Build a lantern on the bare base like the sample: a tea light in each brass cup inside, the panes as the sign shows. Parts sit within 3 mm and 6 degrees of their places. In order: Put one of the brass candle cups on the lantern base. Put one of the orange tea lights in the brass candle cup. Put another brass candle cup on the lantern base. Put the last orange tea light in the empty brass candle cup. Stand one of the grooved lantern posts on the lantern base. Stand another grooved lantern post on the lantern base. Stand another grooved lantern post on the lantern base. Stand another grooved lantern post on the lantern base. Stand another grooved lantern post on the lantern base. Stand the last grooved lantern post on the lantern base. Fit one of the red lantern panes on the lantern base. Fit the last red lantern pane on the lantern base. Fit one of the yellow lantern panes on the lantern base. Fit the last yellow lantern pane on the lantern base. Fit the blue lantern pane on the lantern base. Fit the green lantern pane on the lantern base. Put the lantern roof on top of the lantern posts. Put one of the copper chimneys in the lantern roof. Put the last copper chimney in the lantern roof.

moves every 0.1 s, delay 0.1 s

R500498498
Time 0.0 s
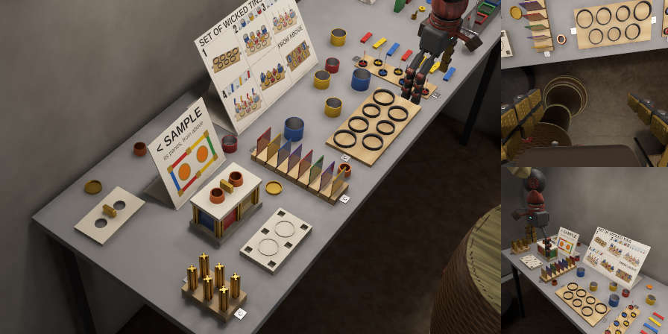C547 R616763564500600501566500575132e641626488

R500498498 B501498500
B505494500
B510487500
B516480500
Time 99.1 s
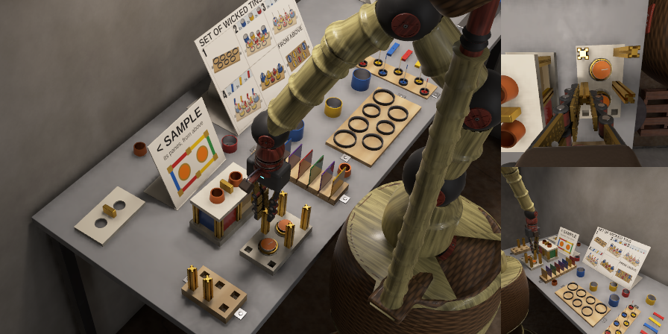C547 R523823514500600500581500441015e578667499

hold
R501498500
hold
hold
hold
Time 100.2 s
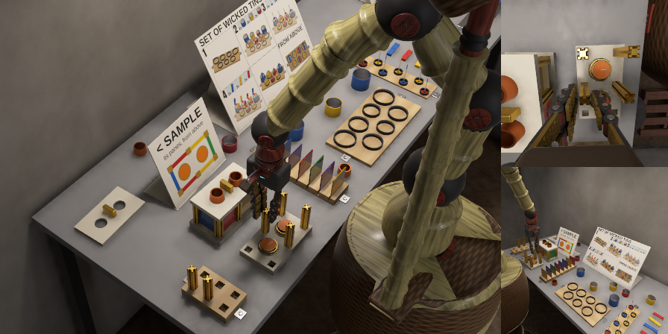C547 R523823514500600500581500441028e578667499

R501498500
R501493500
R501486500
R499474497
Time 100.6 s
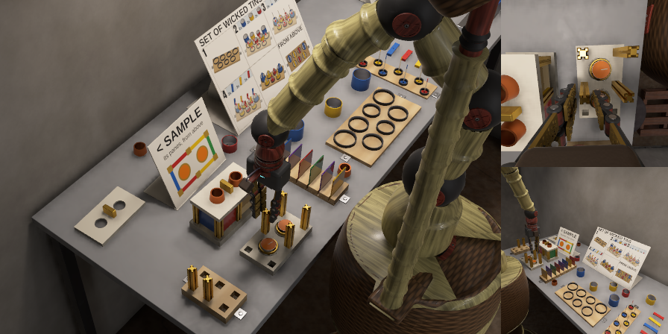C547 R523822514500600500581500441028e579667499

R495465491
R485470476
R476481461
R470491453
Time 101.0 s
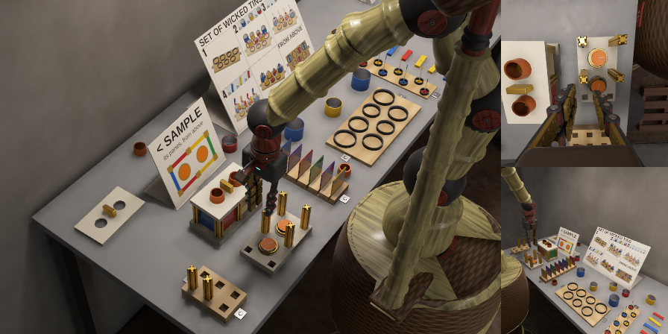C547 R519810507500600501581501441028e586663495

R468495451
R469497451
R471498451
R471499451
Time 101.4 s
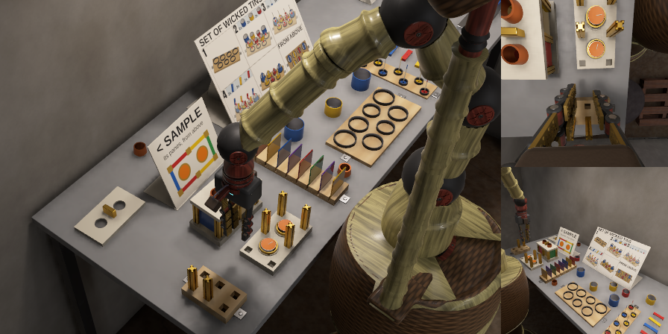C547 R505808487501600501581500441028e578664490

R470501452
R473505456
R477511463
R487518478
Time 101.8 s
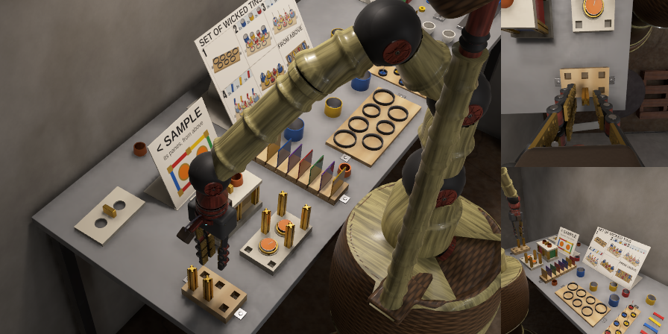C547 R492810468501600501581500441028e567668483

R496523491
R502523499
R502520500
R501513500
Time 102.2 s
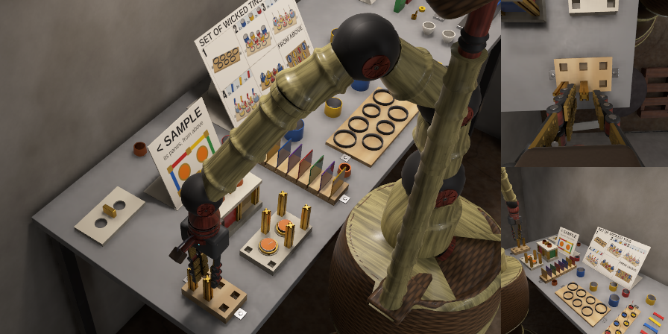C547 R490819465501600500581500441028e559673480

R501507500
hold
R502499500
hold
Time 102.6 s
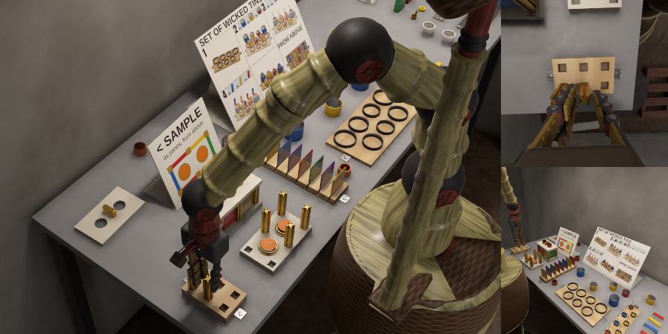C547 R490823465500600500581500441028e557675479

hold
R501499500500501500479
hold
hold
hold
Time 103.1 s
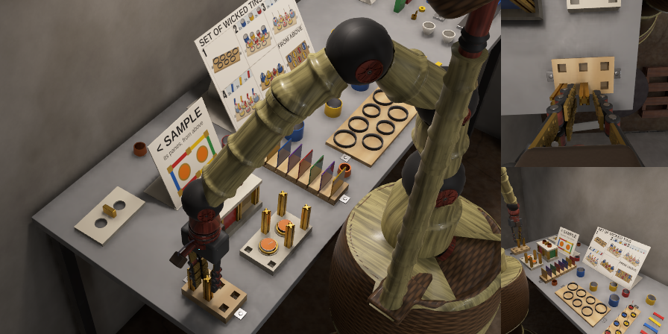C547 R490823465500600500580500440028e557675479

hold
hold
hold
hold
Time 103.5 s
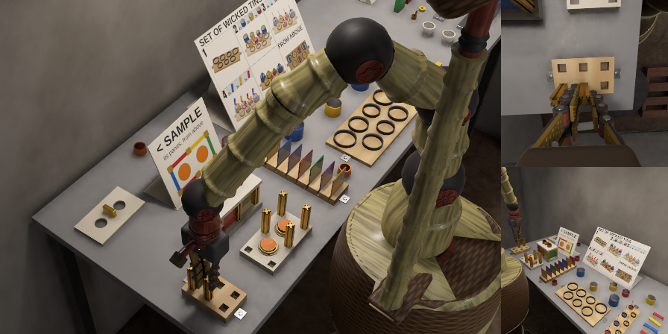C547 R490823465500600500580500440016e557675479

R501497500
R501494500
R502490500
R502482500
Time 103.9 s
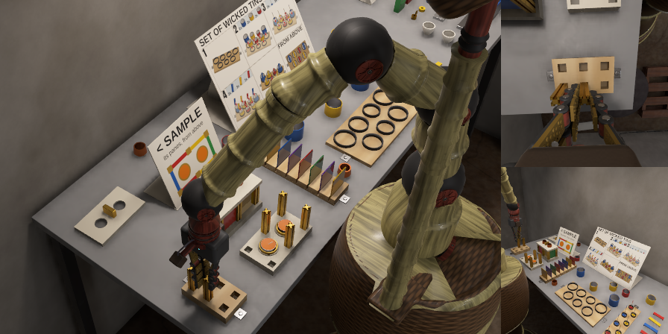C547 R490822465500600500580500440015e557674480

R502473501
R505463503
R512459508
R525468517500499500500
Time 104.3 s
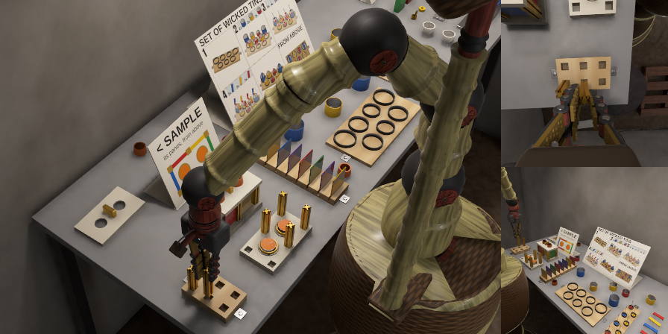C547 R490812465500600500580500440015e564670481

R538482525
R545493530
R546496531
R546499531
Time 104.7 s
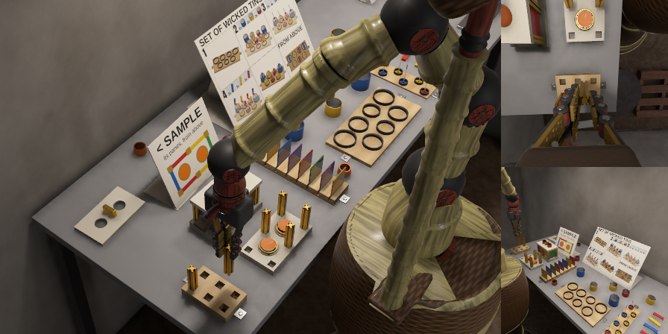C547 R504804474499600499581500441015e580663486

R545502530
R541509527501500500500
R534516523
R521522514
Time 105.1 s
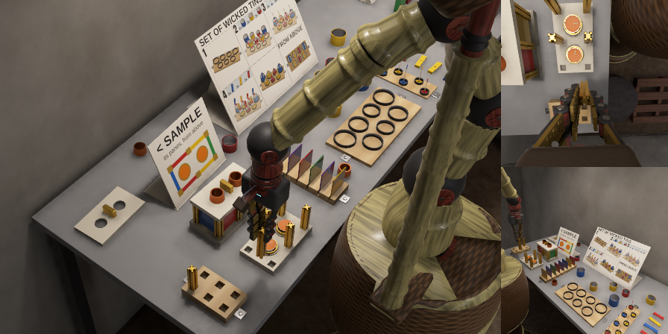C547 R522805486499600499581500441015e594661490

R509524505
R502519501
R501512500
R502504500
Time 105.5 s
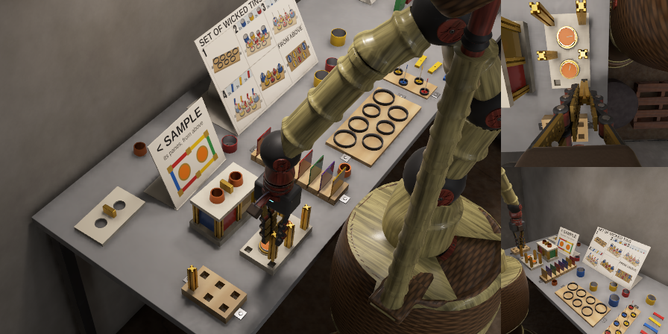C547 R527815489500600500581500441015e590663491

R503501500
hold
hold
hold
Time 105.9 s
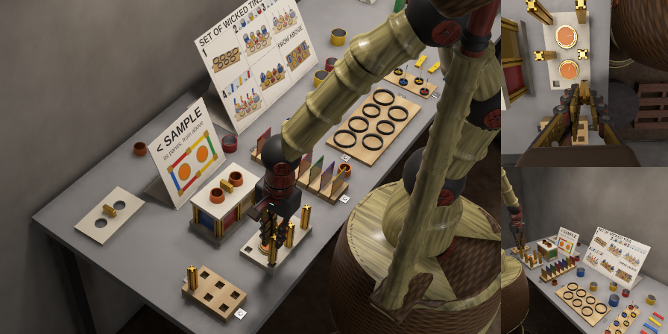C547 R527817489499600500581501441015e589663491

hold
hold
R502500500
R502501500
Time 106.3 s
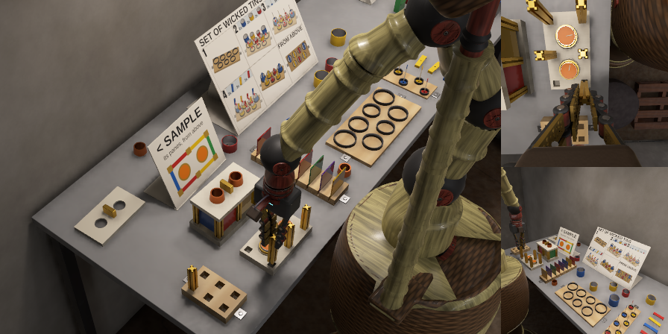C547 R527817489499600500581501441015e589663491

R501503499
R501503499
R501504500
R502503500
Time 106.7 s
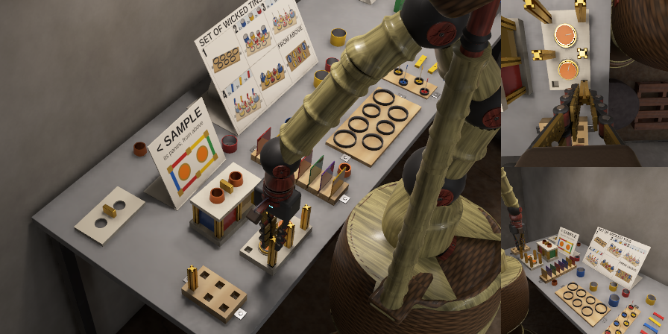C547 R527819489499600500581501441015e587664490

R502503500
R502504500
R501504500
R501504500
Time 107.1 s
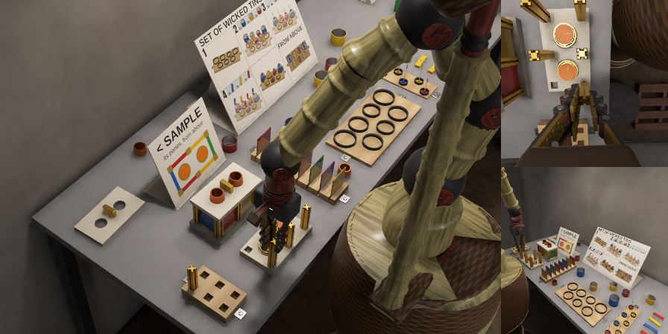C547 R527821489499600500581501441015e585665490

R501503500
R501504500
R501503500
R501502500
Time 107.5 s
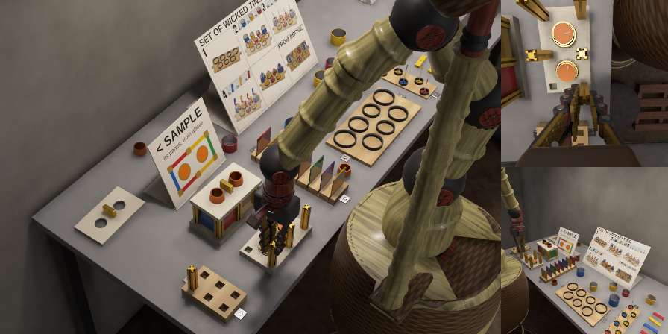C547 R527823489499600500581501441015e583666490

hold
hold
R501498500
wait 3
R501499500500500500513
hold
hold
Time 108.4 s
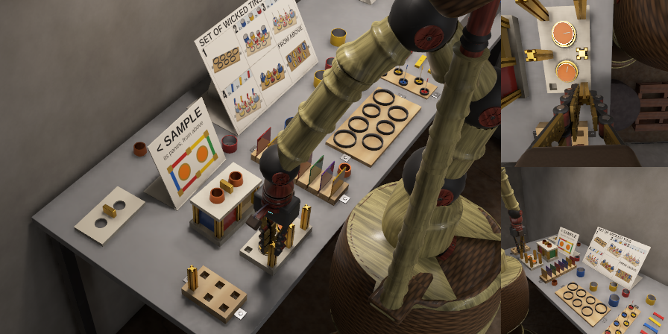C547 R527823489500600500581501441015e582666490

hold
hold
hold
hold
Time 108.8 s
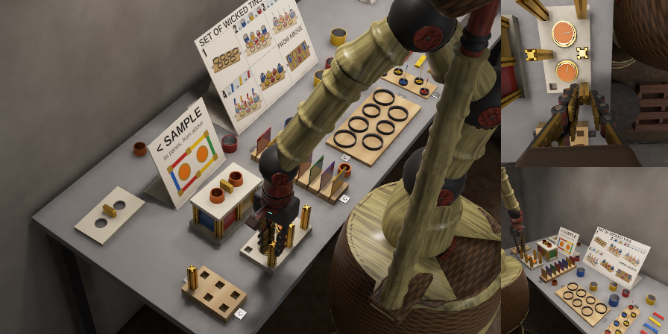C547 R526823489500600500581500441022e582666490

R502498500
R502497500
R502492500
R501485500
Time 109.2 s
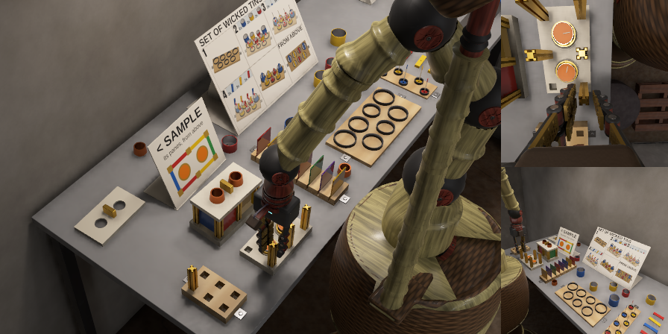C547 R527823489500600500581500441028e582666490

R500473500
R493466497
R477471490
R461482484
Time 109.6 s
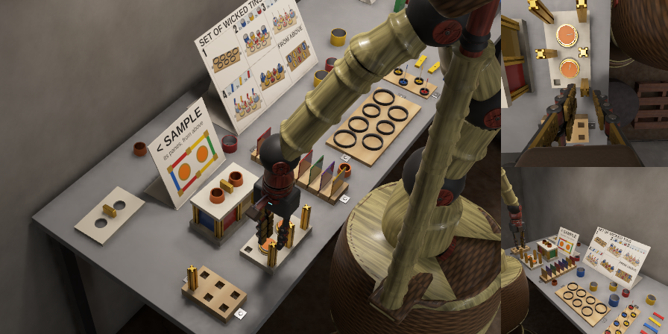C547 R526814489499600500581501441028e590663490

R451491481
R450495480
R452496480
R455497481
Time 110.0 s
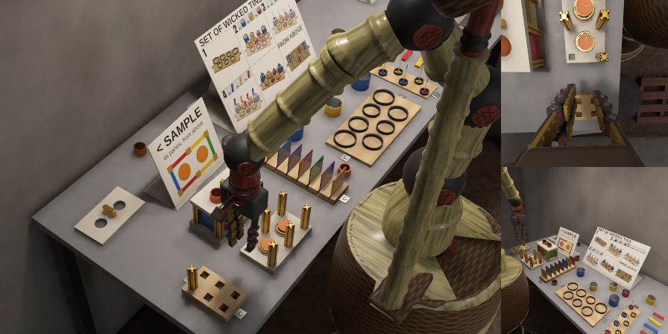C547 R507809481500600501581500441028e578664488

R454499481
R458504482
R466511486
R477516491
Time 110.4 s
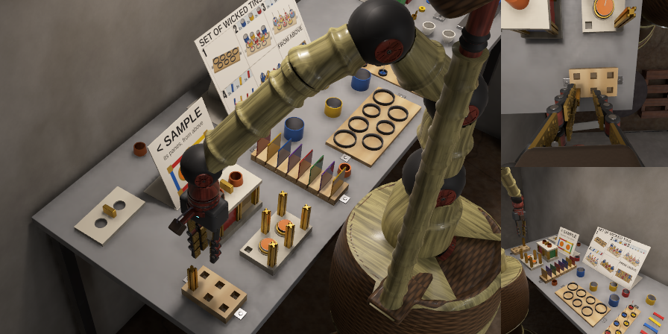C547 R487809474501600501581500441028e563669484

R490519496
R499520499
R504519500
R503515500
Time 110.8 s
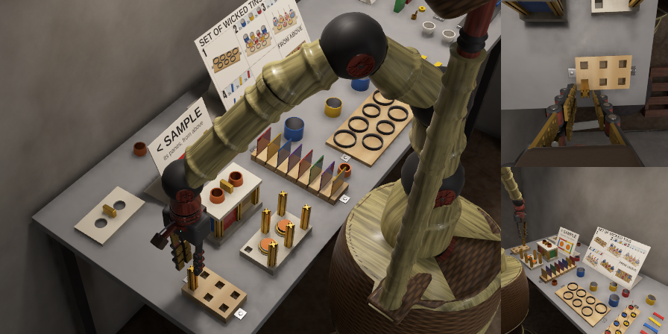C547 R480817471500600500581500441028e554675483

R501509500
R501504501
hold
hold
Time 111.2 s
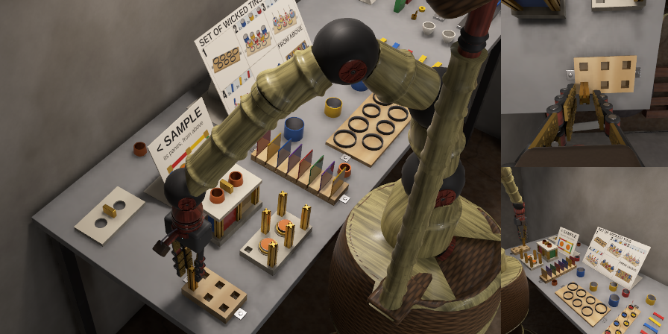C547 R481823471500600500581500441028e552677482

hold
hold
R501498500500500500479
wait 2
R502499500
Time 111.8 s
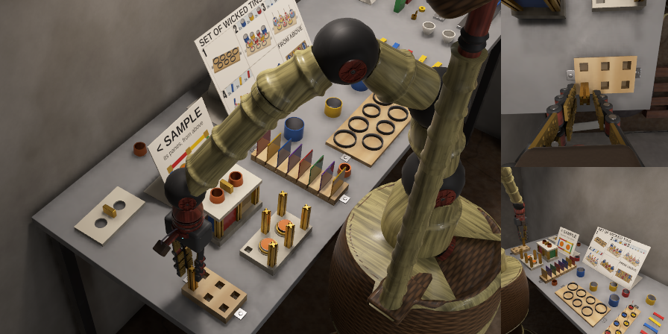C547 R481823471500600500581500441028e552677482

hold
hold
hold
hold
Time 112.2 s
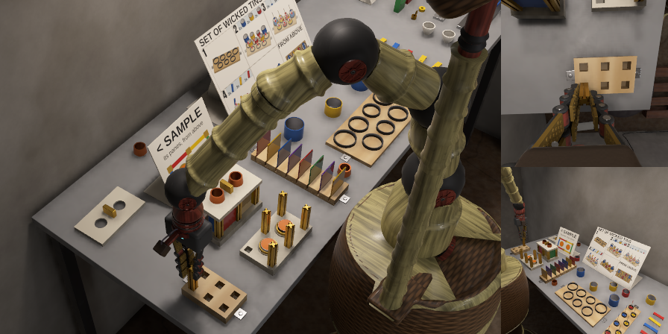C547 R481823471500600500581500441016e552677482

hold
hold
R501497500
R501493500
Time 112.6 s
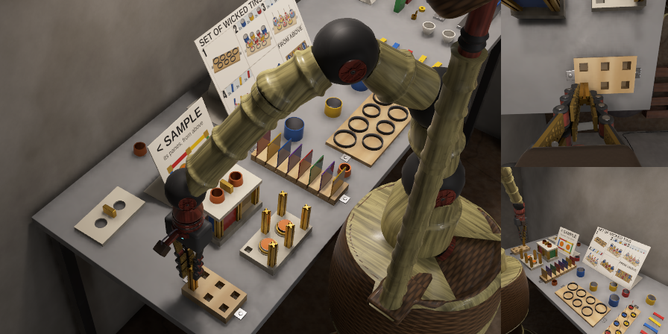C547 R481823471500600500581500441015e552677482

R501487500
R502479500
R503471501
R506462504
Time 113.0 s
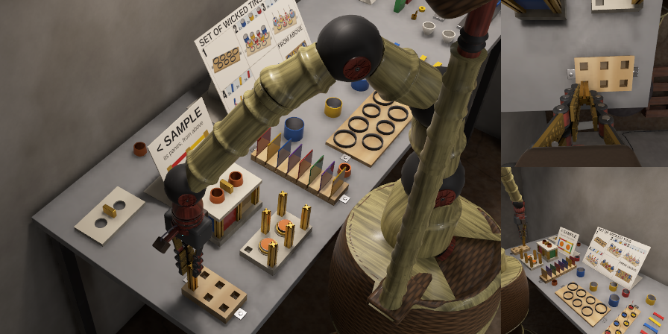C547 R481819471500600500581500441015e554675483

R513461511
R524471522
R535485531
R540494536
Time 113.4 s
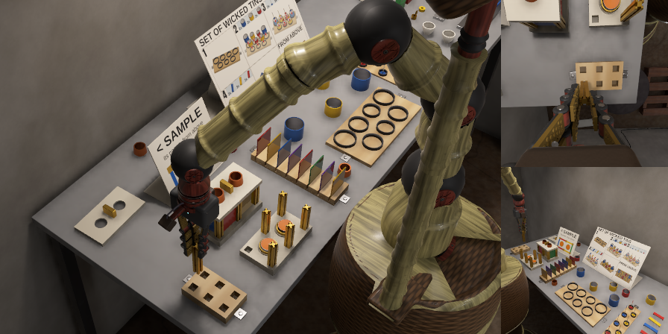C547 R486805476499600500581501441015e566668486

R540497536
R540500536
R539504534501500500500
R534512529
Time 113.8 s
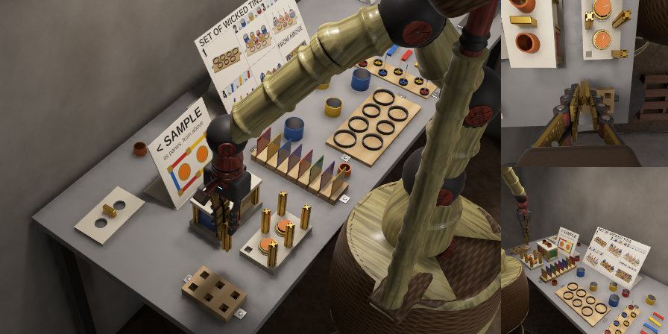C547 R502804490499600499581500441015e579663491

R526519522
R513523512
R505522504
R501516500500500500500
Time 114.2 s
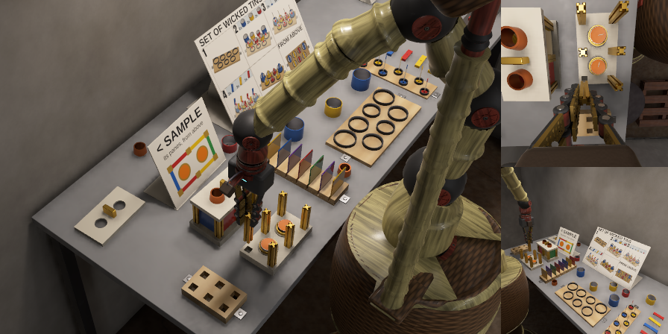C547 R513811500499600500581501441015e582664493

R502508500
R502503500
R502500500
hold
